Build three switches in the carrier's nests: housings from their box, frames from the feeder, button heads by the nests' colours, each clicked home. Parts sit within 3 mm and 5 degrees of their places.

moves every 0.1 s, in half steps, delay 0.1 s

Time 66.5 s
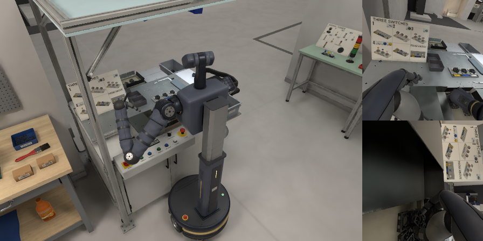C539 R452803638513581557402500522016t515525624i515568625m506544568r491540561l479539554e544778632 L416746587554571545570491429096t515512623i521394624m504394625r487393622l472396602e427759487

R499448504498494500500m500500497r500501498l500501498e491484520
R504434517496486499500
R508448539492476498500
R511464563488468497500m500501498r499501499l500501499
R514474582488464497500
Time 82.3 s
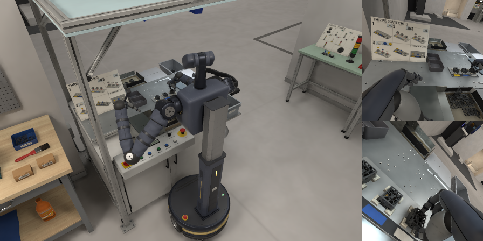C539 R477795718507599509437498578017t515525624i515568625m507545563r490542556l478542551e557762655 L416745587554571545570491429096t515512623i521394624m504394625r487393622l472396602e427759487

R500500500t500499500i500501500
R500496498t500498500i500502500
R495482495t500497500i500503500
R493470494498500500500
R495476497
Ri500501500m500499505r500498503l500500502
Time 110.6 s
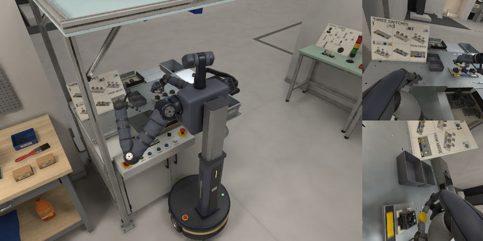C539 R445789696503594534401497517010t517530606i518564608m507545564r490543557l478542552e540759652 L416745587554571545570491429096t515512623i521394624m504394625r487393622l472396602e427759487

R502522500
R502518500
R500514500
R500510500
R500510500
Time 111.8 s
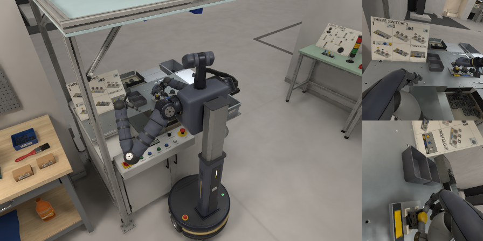C539 R445796697503594534401498517009t517530606i518564607m507545565r490543557l478542552e541761650 L416745587554571545570491429096t515512623i521394624m504394625r487393622l472396602e427759487

R500498500t500498500i500501500
R500494500t500496501i500503500
R501484504t499496501
R502476507t499498500
R501482504t500499499i500502500m500499504r500498503l500498502
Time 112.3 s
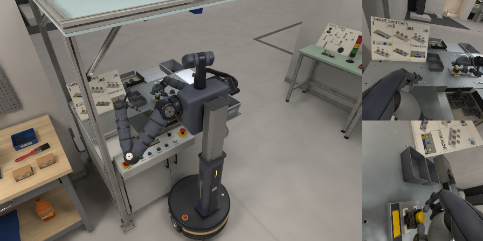C539 R445793697504594534401498517015t516526607i518567608m507545565r490543557l478542552e541761651 L416745587554571545570491429096t515512623i521394624m504394625r487393622l472396602e427759487

R500492502m500500506r500498504l500499503
R500498500t501500500m500499507r500499503l500500504
Rm500500505r500500502l500500503
Rt501504500i500496500m500500504r500499505l501499505
Rt501505500i501490500
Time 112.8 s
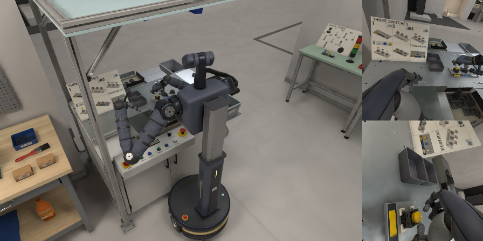C539 R445792697503594534401498517016t517526606i518569608m507544573r490541562l478540556e541760652 L416745587554571545570491429096t515512623i521394624m504394625r487393622l472396602e427759487

R500498500i500495500
Ri500495500
R500500500i500497500
Rt500501500
R500502500t499503500
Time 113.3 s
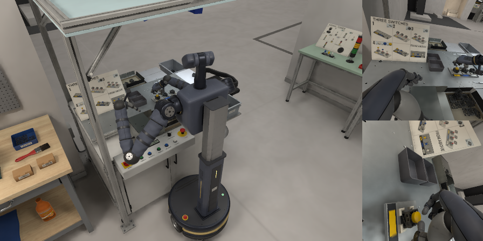C539 R445792697503594534401498517006t518531606i518560608m507544574r490540566l479539560e540760652 L416745587554571545570491429096t515512623i521394624m504394625r487393622l472396602e427759487

R500504500t500504500
R500504500t500501499i500498499m500500499l500500499
R500508498t501503498i501496498m500500497r500501498l500500497
R500514498t500499500i500499500m499500500r500500501l500499500
R502516500t500502500i500498500m500499500r500500499l500500499
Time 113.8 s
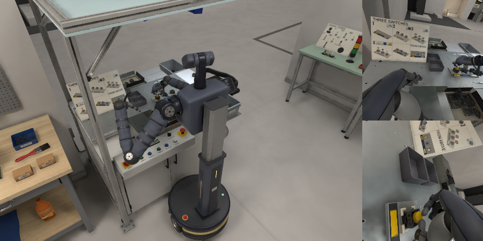C539 R445793697503594534401497517001t518534605i519556606m507544572r490540565l479539558e541760651 L416745587554571545570491429096t515512623i521394624m504394625r487393622l472396602e427759487

R502520500t500503500i500498500m500500497r500500497l501501498
R502522500m500500497r500500497l501501497
Rm500500497r500500497
Ri500501501m500500497r500500497l500500498
Rt501499501m500500497l500500498
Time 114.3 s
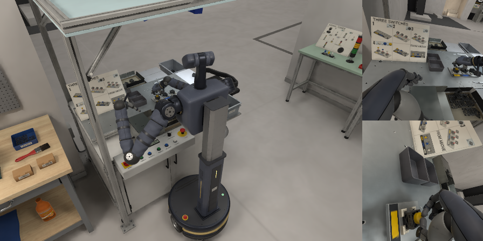C539 R444794697502594535401496517000t517538604i519554605m506544570r490540562l479540556e540760651 L416745587554571545570491429096t515512623i521394624m504394625r487393622l472396602e427759487

R506512500i499503502
R519488497t500495503i499506503m500500501r500500501l501500500
R535466492500500500500t500490503i498512503m500499503r500500503l501499502
R563466487t499487502i498514501m500498504r500500504l501498503
R594486481t499489501m500499504r500500504
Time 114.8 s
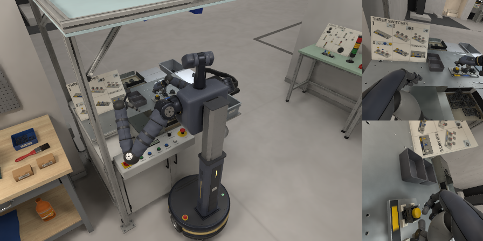C539 R450789696502594535401496517007t518532607i518563608m506543570r490540562l479539556e544761652 L416746588554571545570491429096t515512623i521394624m504394625r487393622l472396602e427759487

R607500478t499493501i499506500m500501504r500500502l500500502
R607504478t500497499r500500502l500500501
R604504479t500499499l500500501
R604504479l500500501
R604504479
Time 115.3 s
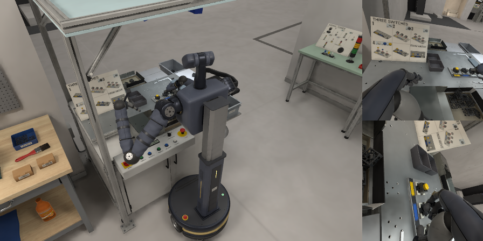C539 R478789690502594535401496516020t517523606i517571608m506544574r490540566l479538558e571768651 L416745587554571545570491429096t515512623i521394624m504394625r487393622l472396602e427759487

R607504478499500498500l500501501
R607502478
R604502479
R604504479
R604506479
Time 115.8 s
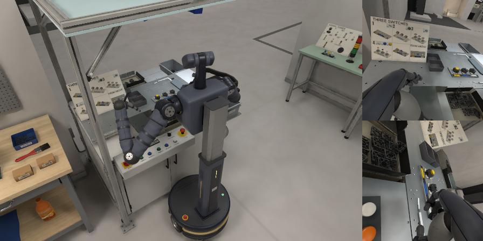C539 R507790684503594535401497516020t517523606i517571608m506544574r490540566l479539559e600766646 L416745587554571545570491429096t515512623i521394624m504394625r487393622l472396602e427759487

R601514478
R594522481499502498500
R574526486
R552524489e550460474
R528514495e525478484
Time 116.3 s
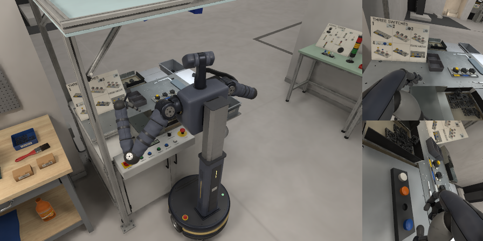C539 R531795679504594534402498517020t517523606i517571608m506544574r490540566l479539559e627751636 L416745587554571545570491429096t515512623i521394624m504394625r487393622l472396602e427759487

Re507492496
R500502500
hold
R500504500
R500520500
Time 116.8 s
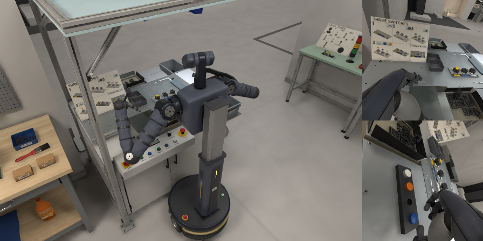C539 R533796679504594534402498517020t517523606i517571608m506544574r490540566l479539559e631748634 L416746587554571545570491429096t515512623i521394624m504394625r487393622l472396602e427759487

R500536498
R502536500
R502528500
R500516500
hold
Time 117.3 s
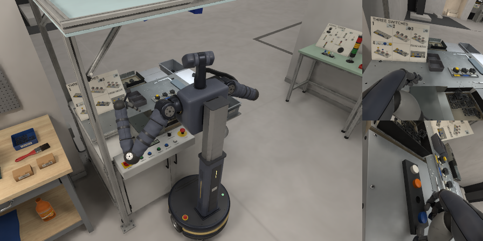C539 R533803679504594534402498517020t517523606i517571607m506544574r490540566l479539559e630752632 L416745587554571545570491429096t515512623i521394624m504394625r487393622l472396602e427759487

hold
hold
Rt501505500i501495500
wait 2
Ri500496501
Ri500496501
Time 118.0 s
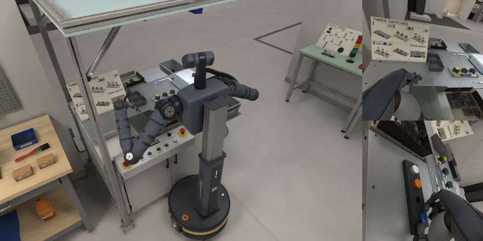C539 R533803679504594534402498517013t517527606i518566607m506544574r490540566l479539559e630752632 L416745587554571545570491429096t515512623i521394624m504394625r487393622l472396602e427759487

Rt500502501i500496501
Rt500503500i500495500
Rt500501500i500499500
Rt501503498i501497498m500500498r500501498l500500499
Rt501506497i501494497m500500497r500500497l501500497
Ri501493497m500500497
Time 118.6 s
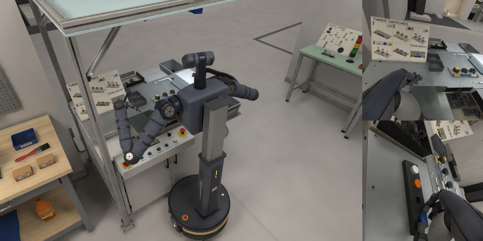C539 R533803679504594534402498517010t517529606i518564607m507544573r490540565l479539559e630752632 L416745587554571545570491429096t515512623i521394624m504394625r487393622l472396602e427759487

Rt501506498i501492497m500500497r500500497
Ri501492498m500500497r500500497l500500497
Rm500500497
Rm500500497r500500497
R500492500m500500497r500500497l500501498
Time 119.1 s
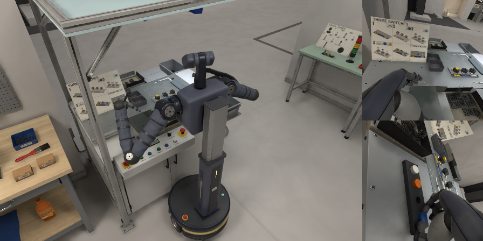C539 R533803679504594534402498517009t517530606i518564607m507544568r491540561l479539555e630752632 L416745587554571545570491429096t515512623i521394624m504394625r487393622l472396602e427759487

R498468501
R482444508t500505498i501493497m500500497r500501498l500501498
R457432516t500502499i501495498m500500497l500501498
R434442524t499501499i500496498m500501498l500501499
R419460533m500501500r499502500
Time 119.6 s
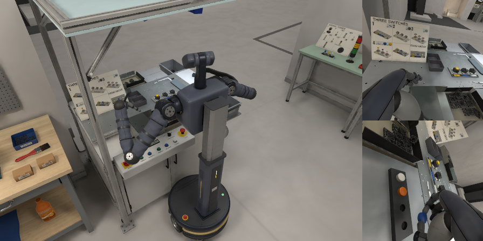C539 R527791681504594534402498517009t518530606i518563608m507544564r491541557l478541552e626752637 L416745587554571545570491429096t515512623i521394624m504394625r487393622l472396602e427759487

R410480537l500500501
R408490538m500500501
R406494536t500502499
R406496536t500503498i501495498
R408496536t500504498i501494498m500500499r500501499l500501499
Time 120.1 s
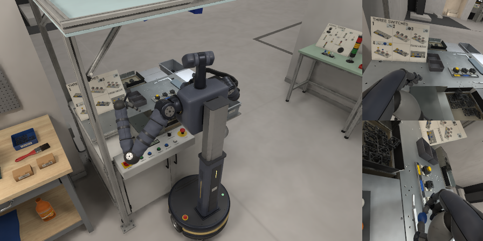C539 R502787691504594534402498517010t518529606i518563608m507544564r490542558l478541552e599763649 L416745587554571545570491429096t515512623i521394624m504394625r487393622l472396602e427759487

R408496536i501493497
R408496536t500505498r500501498
R408496536t500506497i501492496
R410498537m500501499
R414502536501500502500
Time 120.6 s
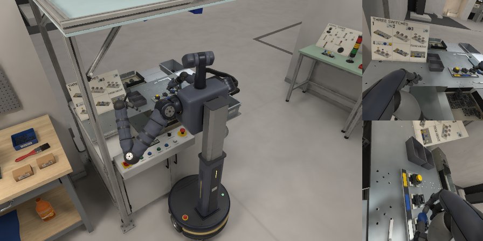C539 R476786701505594534402499517009t518530606i518563608m507544563r490543556l478542551e572764655 L416745587554571545570491429096t515512623i521394624m504394625r487393622l472396602e427759487

R426506531
R442512524
R465514516
R488508507
Rt500505498i501493497
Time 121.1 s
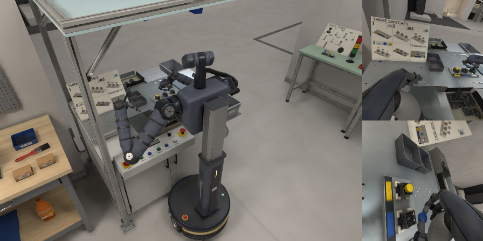C539 R460788707504594534402498517010t518530606i518563608m507545563r490543556l478542551e553759657 L416746587554571545570491429096t515512623i521394624m504394625r487393622l472396602e427759487

Rt500502499i501495498
Ri501496499m500499501r500499500
Rr500499501l501499501
R500502500m500499502
R500514500t499501499r500500501
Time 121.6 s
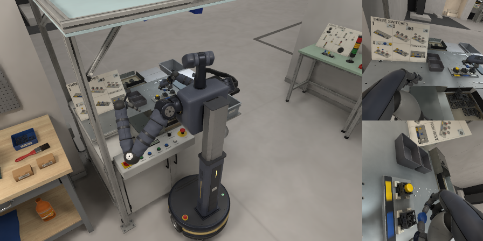C539 R461788707504594534402498517009t518530606i518564608m507545564r490542557l478541552e553759657 L416745587554571545570491429096t515512623i521394624m504394625r487393622l472396602e427759487

R500526498
R500526498
R500518500
R500514500
R500512500
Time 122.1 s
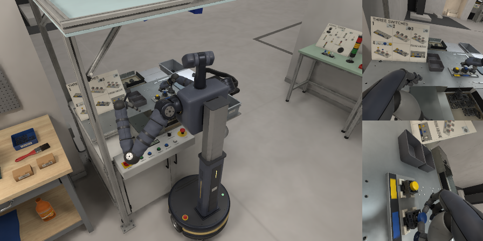C539 R461794707504594534402498517010t517529606i518564608m507544565r490543557l478541552e553761655 L416745587554571545570491429096t515512623i521394624m504394625r487393622l472396602e427759487

R500512500
R500510498
R500506498
Rt500502499i500495498
Rt501503498i501494497m500500499r500500499
Rt501504498l500501499
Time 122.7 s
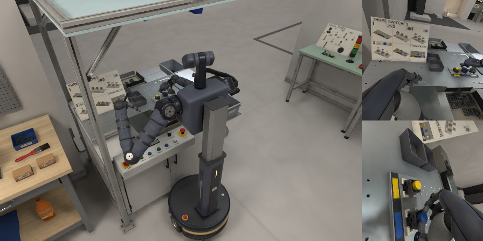C539 R460796707504594534402497517009t517530606i518563608m507544564r490542557l478541552e553762655 L416745587554571545570491429096t515512623i521394624m504394625r487393622l472396602e427759487

Rt501503499i501495498
R500502500t500501500i500498500l501500500
R500500500t500499500i500501500m500500501r500500501l500499501
R500498500t499497500i499502500
R500496500t499496502i499503500
R503484503t499496501i499503500
R505476505t500498500i500503500m500500501r500500501l501500501
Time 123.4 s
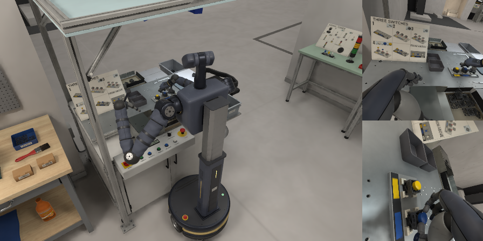C539 R460795707504594534402498517013t517527607i517566608m507544565r490542558l478541552e553762655 L416746587554571545570491429096t515512623i521394624m504394625r487393622l472396602e427759487

R503482505m500499505r500498503l500500503
Rm500500506r500498504
Rm500500506r500499502l500499503
Rm500500505r500500502
R500498500t501504500i500495500r500500505l501499504
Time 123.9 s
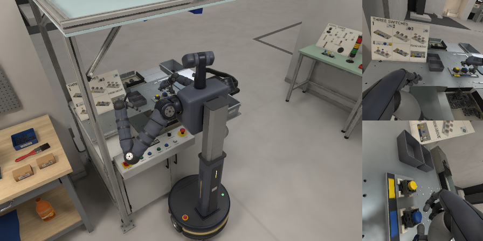C539 R461792708504594534402498517016t516525607i517569608m507544571r490541561l478540555e554760656 L416745587554571545570491429096t515512623i521394624m504394625r487393622l472396602e427759487

Rt501505500
R500496500i501495500
R500498500i501495500
R500500500i501495500
R500504500t500502500i500496500
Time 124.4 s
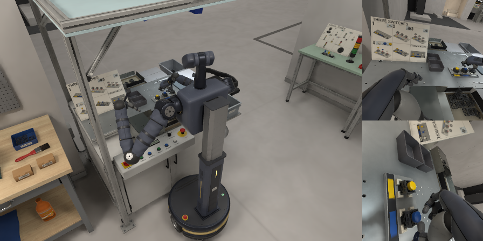C539 R461791708504594534402498517008t517530607i518563608m507543574r490540566l479539559e553760656 L416745587554571545570491429096t515512623i521394624m504394625r487393622l472396602e427759487

Rt500503500
R500502500t500504500
R502504500t500502500
R502510500t500501499i500497499m500500499r500500499l500500499
R500514500t500502500i500499500m500500501r500499500l500499500
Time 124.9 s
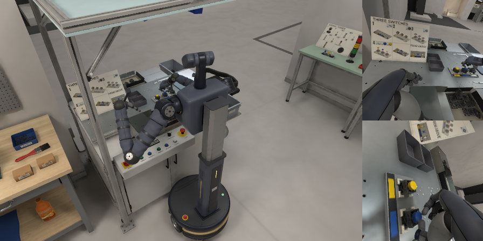C539 R461792708504594534402498517003t517534607i518559608m507543574r490540566l479539559e553760656 L416745587554571545570491429096t515512623i521394624m504394625r487393622l472396602e427759487

R500518498t500501499i500498499m499500500r500500499
R502522499t501503499i501497499m500500498r500500498l500500498
R502522500m500500497r500500497l501500497
Ri500498500m500500497r500500497
R500520500m500500497r500500497l501501497
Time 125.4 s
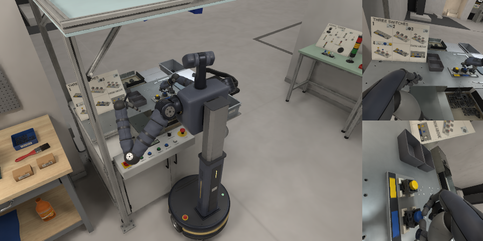C539 R461793708503594535402497517000t517535605i519556606m506543572r490540564l478539557e554761655 L417745587554571545570491429096t515512623i521394624m504394625r487393622l472396602e427759487

hold
R500514498m500500498r500500498l500500498
R511490490t501498501i499504502m500499500r499500500l500500501
R525468475500500500500t500493501i498511502m500500502r500500502l500499502
R547466454t499488501i498515501r500500504l500499503
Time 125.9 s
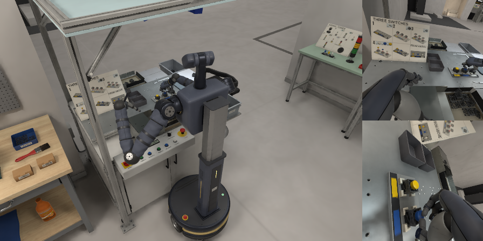C539 R462792706503594534402497517000t518535605i519557607m506543569r490540561l479539555e555761655 L416746588554571545570491429096t515512623i521394624m504394625r487393622l472396602e427759487

R570486435t499489502i498512501m500500502r500500504l500499503
R579502427m500500504r500500502
R577506425t500497500r500500502
R575506426i500501500l500501501
R577506427497500497500
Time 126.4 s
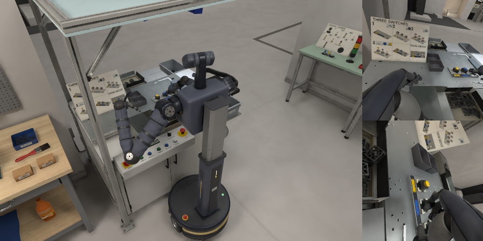C539 R481789688502594535402496517019t517523607i517571608m506543574r490540565l478538559e575768651 L416745587554571545570491429096t515512623i521394624m504394625r487393622l472396602e427759487

R577506425
R577508425
R574514430
R568524435
R555528446
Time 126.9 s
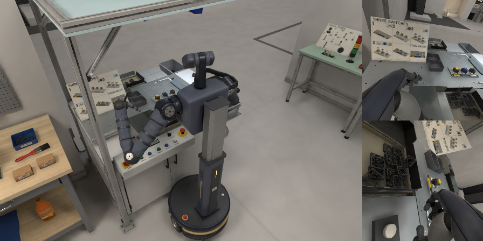C539 R502792669503594534402497517020t517522606i517572608m506543574r490540566l478539559e597770642 L416745587554571545570491429096t515512623i521394624m504394625r487393622l472396602e427759487

R539524462
R520514480
hold
hold
R500500500
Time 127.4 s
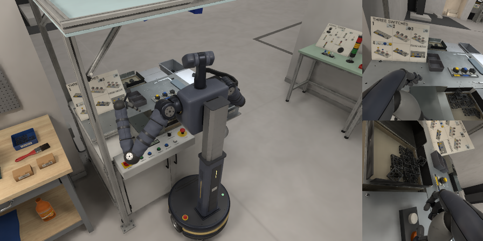C539 R509796662503594534402497517020t517522606i517572608m506543574r490540566l478539559e608769636 L416745587554571545570491429096t515512623i521394624m504394625r487393622l472396602e427759487

R502504500
R502520500
R500536500
R500538500
R500528500
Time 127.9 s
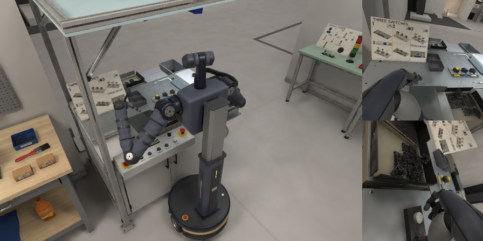C539 R509801662504594534402498517020t517522606i517572608m506543574r490540566l478539559e609770634 L416745587554571545570491429096t515512623i521394624m504394625r487393622l472396602e427759487

R500516500
hold
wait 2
Rt501504501i500495501
hold
hold
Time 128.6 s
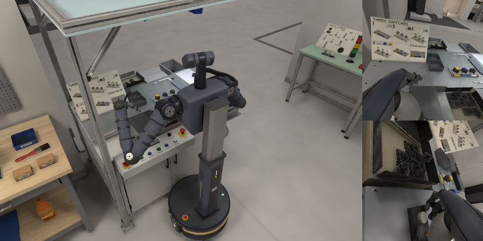C539 R509803662503594534402497517019t516523606i517571607m506543574r490540566l478539559e609770633 L416745587554571545570491429096t515512623i521394624m504394625r487393622l472396602e427759487

Rt501503500i501495500
Ri501495500
Rt501502500i501495500
Rt501503500i500495500
Rt501500500i500499500
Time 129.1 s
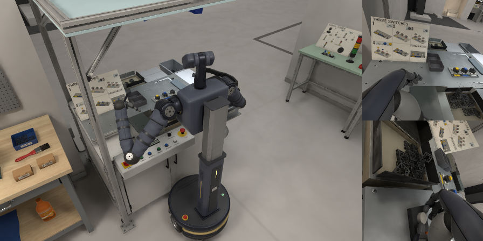C539 R509803662503594534402497517011t516527606i518563607m506543574r490540566l478539559e609770633 L416745587554571545570491429096t515512623i521394624m504394625r487393622l472396602e427759487

Rt501503499i500498499m500500498r500500499l501500499
Rt501506498i501495498m500500497r500500497l501500497
Rt501506498i501494498m500500497
Rt501506498i501492497m500500497r500500497
Rt501506498m500500497r500500497l501500498
Rm500500497l501501498
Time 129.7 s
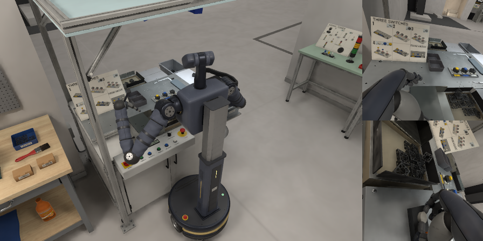C539 R509803662503594534402497517009t517530606i518563607m507543570r490540563l479539556e609770633 L416745587554571545570491429096t515512623i521394624m504394625r487393622l472396602e427759487

Rm500500497r500500497l500500498
R500492500m500500497r500500497l500500498
R499470504
R489446518t500504498i501492497m500500497r500501497l500501498
R478434538t500502499i501494498
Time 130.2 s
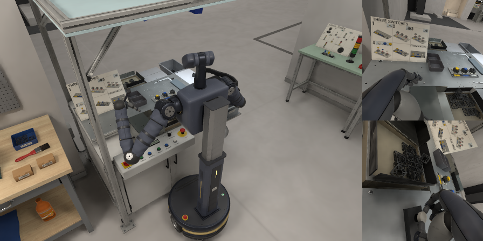C539 R508799663503594534402497517008t517530606i518563607m507543566r491540559l479540553e609770634 L416745587554571545570491429096t515512623i521394624m504394625r487393622l472396602e427759487

R467440558t500501499i501495499m500501498
R458458574m500501500r499502500l500501500
R454478581
R454490583
R453494585t500502498i501494497
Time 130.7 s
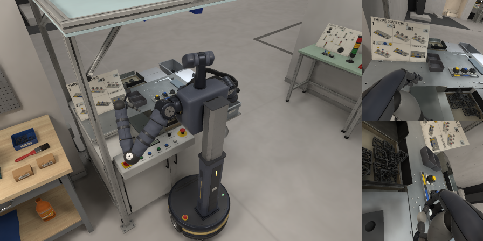C539 R498788681504594534401498517009t518529606i518563608m507544564r490542557l478541552e596767647 L416745587554571545570491429096t515512623i521394624m504394625r487393622l472396602e427759487

R453494585t499503498i501493497m500500499r500501499l500500499
R453496585t499504498i501492496
R451496585t499505498m500501499
R454498583t500506497i502491496m500501499
R456500582r500500499
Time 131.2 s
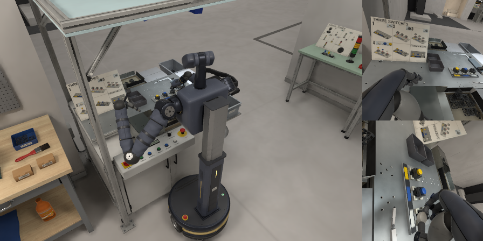C539 R485786704504594533401498517009t517530606i518563608m507545563r490543557l478541551e579763655 L416745587554571545570491429096t515512623i521394624m504394625r487393622l472396602e427759487

R462506569
R470512552
R481512532
R494506515
Rt500504498i500493497
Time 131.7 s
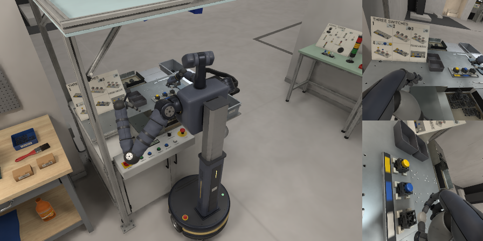C539 R476788719504594533401498517009t517530606i519563608m507545563r490543556l478541551e565758660 L416746587554571545570491429096t515512623i521394624m504394625r487393622l472396602e427759487

Rt500501499i500495498
Rm500499501
Rr500500501l501500501
R500502500m500499502
R498512500
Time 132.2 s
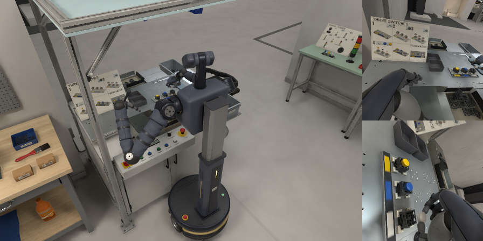C539 R477789719503594534402497517009t517529607i518563608m507544564r490543557l478541552e565758660 L416745587554571545570491429096t515512623i521394624m504394625r487393622l472396602e427759487

R498524500
R498526500
R500520498
R500514498
R500512500
